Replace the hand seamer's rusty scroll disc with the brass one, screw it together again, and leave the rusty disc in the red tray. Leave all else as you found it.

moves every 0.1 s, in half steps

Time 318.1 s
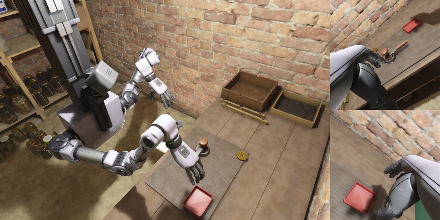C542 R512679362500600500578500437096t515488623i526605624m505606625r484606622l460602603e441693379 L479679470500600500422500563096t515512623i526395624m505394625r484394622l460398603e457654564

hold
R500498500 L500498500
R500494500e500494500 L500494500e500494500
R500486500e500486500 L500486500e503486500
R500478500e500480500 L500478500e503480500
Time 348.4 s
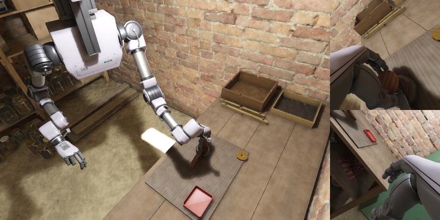C542 R374709391513593467586472456068t515505625i524589626m505588625r489540566l473537560e303656483 L538720428499600500435499424056t515488624i524418626m505418625r489460565l473462559e471665468

L499500501500612500500
L500498500499612499500
L500500500499612499500
L500500500499612499500
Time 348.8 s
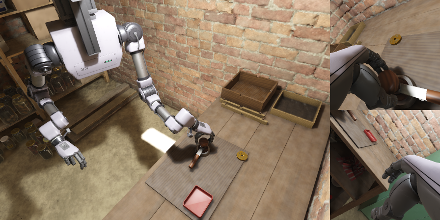C542 R374709391513593467586472456068t515505625i524589626m505588625r489540566l473537560e303656483 L538720428499600501400499497055t515488624i524418626m505418625r489460566l473462559e461675487

L500498500497612500500
L500498500497612500500
L500500500497612500500
L500500500499612501500
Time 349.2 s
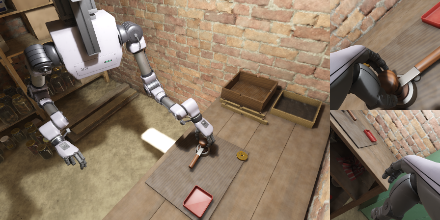C542 R374709391513593467586472456068t515505625i524589626m505588625r489540566l473537560e303656482 L537720428500600501430499572055t515488624i524418626m505418625r489460566l473462559e466677505

L500498500497610503500
L501496499497612503500
L503498500497612503500
L503498500498612504500
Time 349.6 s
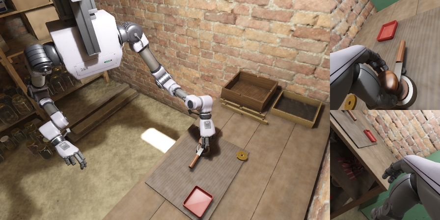C542 R374709391513593467586472456068t515505625i524589626m505588625r489540566l473537560e303656483 L537720428501600501497499600055t515488624i524418626m505418625r489460566l473462559e485671512

L501496501500610503500
L501496499498610504500
L501498499500612503500
L501496499500614503500
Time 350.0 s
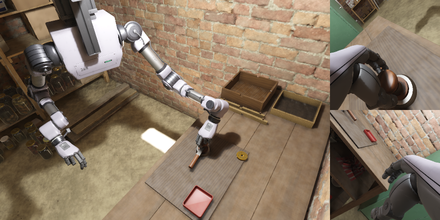C542 R374709391513593467586472456068t515505625i524589626m505588625r489540566l473537560e303656483 L538720428502600500578499563055t515488624i524418626m505418625r489460566l473462559e497662496

L501496499500610503500t500499500i500501500m500501500
L500494497503596503500t500495500i500505500m500505500
L499494499503572503500t500492500i499508500m500508500
L497496500501520501500t500489500i499510500m500510500
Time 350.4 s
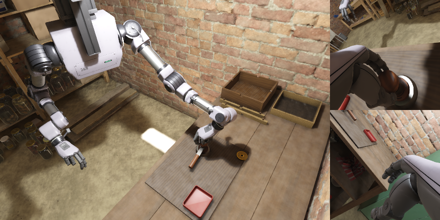C542 R374709391513593467586472456068t515505625i524589626m505588625r489540566l473537560e303656483 L538719428500600499600501507046t515484624i523423626m505423625r489460566l473462559e501649471

L499498501503464500500t500498500i500501500m500501500
L500502503503422500500t501488498i500506499m500504498r500500498l500500498
L500502503501398501500t503475494i499511497m500510496r500500497
L497502503500388500500t503470492i499515497m500514496l500500497
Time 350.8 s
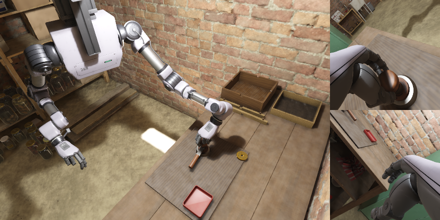C542 R374709391513593467586472456068t515505625i524589626m505588625r489540566l473537560e303656483 L538719428501600501579499561043t514481624i523423625m505423625r489460564l473462558e499659488

L499502501499388501500m500514496r500500497
L497502500499386501500t504470491i499518496m500517495r500500497l500500498
L497502500499388501500l500500498
L499502499499388501500r500500497l500500498
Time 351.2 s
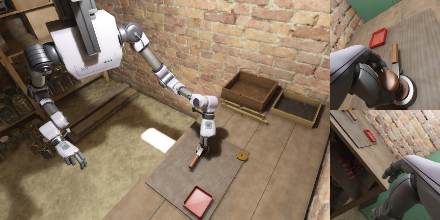C542 R374709391513593467586472456068t515505625i524589626m505588625r489540566l473537560e303656483 L538719428500600501518499598042t514481624i523424625m505424625r489460561l473462555e490668510

L499504499499386501500
L499504499499386499500t505469491i499517497m500516496r500499497l500499498
L499504499499388499500
L499504499500386500500
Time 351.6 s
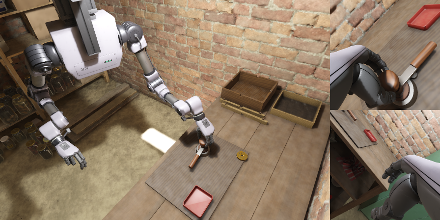C542 R374709391513593467586472456068t515505625i524589626m505588625r489540566l473537560e303656483 L538719428499600500431500573042t515481624i523424625m505425625r488459557l473461553e472676509

L500504500500384500500r500499499l500499498
L499504499501388499500
L500504497501388499500
L501504499501386499500
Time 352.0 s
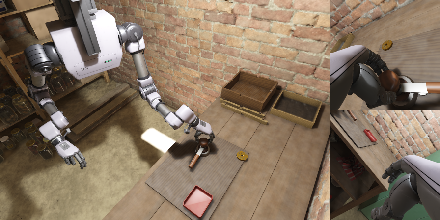C542 R374709391513593467586472456068t515505625i524589626m505588625r489540566l473537560e303656483 L538719428499600500400499509042t516482624i523424625m505425625r488458556l472460551e461676493

L501504499501386499500
L501504499501386499500
L501504499500388500500t502474494i499513498m500511497r500499499
L503504500501388501500t501490498i500505499m500504499r500499500
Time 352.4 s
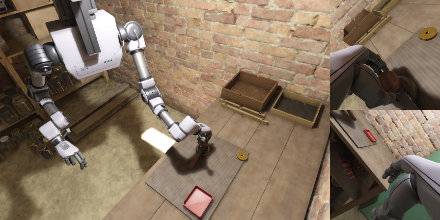C542 R374709391513593467586472456068t515505625i524589626m505588625r489540566l473537560e303656483 L538719428500600499434499425042t514482624i523424625m505425625r488457556l472460551e467669474

L501504501501388501500t501500500i500499500m500500501r500501500
L501502501503402500500t502500500m500499500r500501501
L499502501503424500500t502500500i500499500
L499500501501454501500t501500500i500499500m500500499
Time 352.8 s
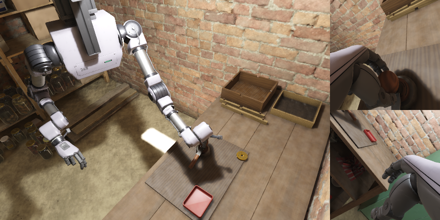C542 R374709391513593467586472456068t515505625i524589626m505588625r489540566l473537560e303656483 L538719428500600500488500401047t514485624i523423625m505423625r488458557l472460551e480655460

Lt501501500i500497500m500498500
Lt501506500i501494500m500494500r500501502l500501502
Lm500494500r500501505l500501504
L500500500500502500500t500503500i500498500m500497500r500501505l500501504
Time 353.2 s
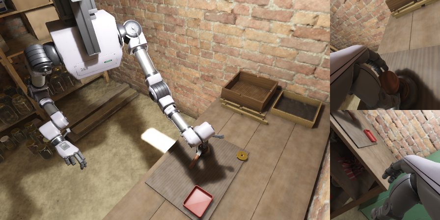C542 R374709391513593467586472456068t515505625i524589626m505588625r489540566l473537560e303656483 L538719428499600500496500400056t516489624i524418625m505418625r488459559l473461553e481653458

L501500499500524500500t500499500r500501506l500501505
L500500500500554500500m500501500l500501504
L497502500500582500500r500500503l500501504
L499502499499600499500r500500502
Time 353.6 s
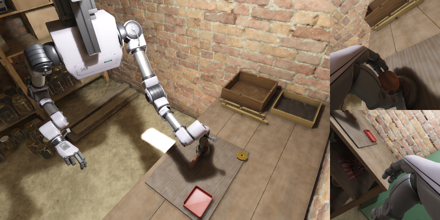C542 R374709391513593467586472456068t515505625i524589626m505588625r489540566l473537560e303656483 L538719428499600500452500413056t516489624i524418625m505418625r489460565l473463559e474661464

L500500500499610499500
L499500501499610499500t499500500
L497500500499610499500
L500500500499614499500
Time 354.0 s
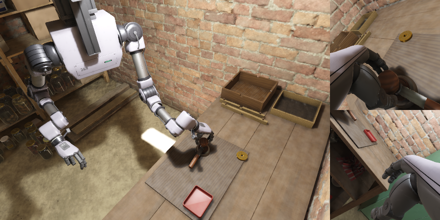C542 R374709391513593467586472456068t515505625i524589626m505588625r489540566l473537560e303656483 L538719428499600500403499476056t515489624i524418625m505418625r489460566l473463560e462673482

L500500500499614499500
L500500500499612499500
L500500500499612501500
L500498500499614501500
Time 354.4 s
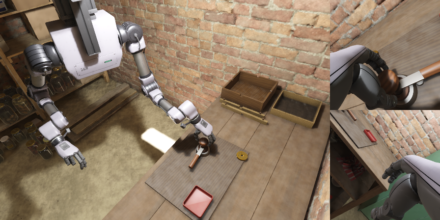C542 R374709391513593467586472456068t515505625i524589626m505588625r489540566l473537560e303656482 L538720428500600502417499556056t515489624i524418625m505418625r489460566l473463560e464677501

L500498500496612501500
L500500500497610503500
L501498501499612501500
L501496499497610503500
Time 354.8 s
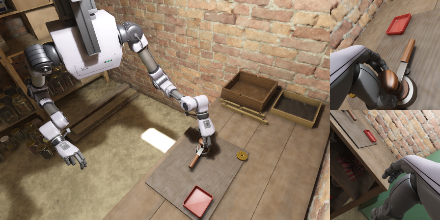C542 R374709391513593467586472456068t515505625i524589626m505588625r489540566l473537560e303656483 L537720428501600501486499599056t515489624i524418625m505418625r489460566l473463560e480673513

L501498499498612504500
L503498500500610503500
L501498499500612503500
L501496499500614503500
